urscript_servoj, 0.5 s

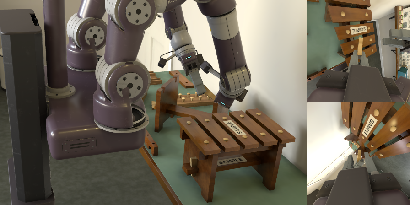R joints -1 5 53 101 101 46 -42, 439 -23 325, 36 72 -60, -59 -32 -74, 36. L joints 10 20 31 111 77 42 -100, 416 101 296, 19 -63 -75, -41 -75 53, 11. Torso joints 845. Base. Camera -192 -1052 842, 33 85 -42, 94 -34 5
servoj([-0.0193, 0.0959, 0.9176, 1.7653, 1.7644, 0.8068, -0.7304]) # right
rq_move(157) # right
servoj([0.1700, 0.3457, 0.5423, 1.9375, 1.3396, 0.7406, -1.7470]) # left
rq_move(226) # left
set_torso([0.845])
set_base([0.000, 0.000, 0.0000])

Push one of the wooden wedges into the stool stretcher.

servoj([-0.0190, 0.0955, 0.9177, 1.7657, 1.7634, 0.8076, -0.7306]) # right
servoj([0.0362, 0.3736, 0.5467, 1.9006, 1.4379, 0.7560, -1.6581]) # left
rq_move(252) # left
